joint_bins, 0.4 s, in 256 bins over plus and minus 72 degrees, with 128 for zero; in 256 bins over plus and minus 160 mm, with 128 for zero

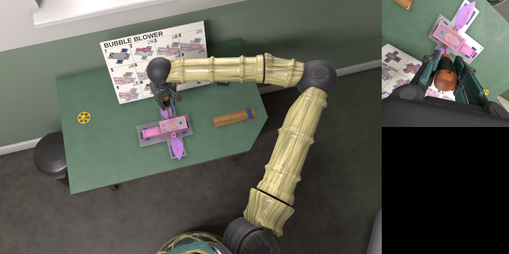R joints 119 63 62 116 101 83 -124, 649 -334 954, -1 -1 -100, 12 99 -1, 30. Torso joints 579. Base. Camera 155 -78 2141, 28 -21 -94, -61 -79 0

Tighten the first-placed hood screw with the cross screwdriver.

125 129 130 128 127 127 128 46 129 128 128 128
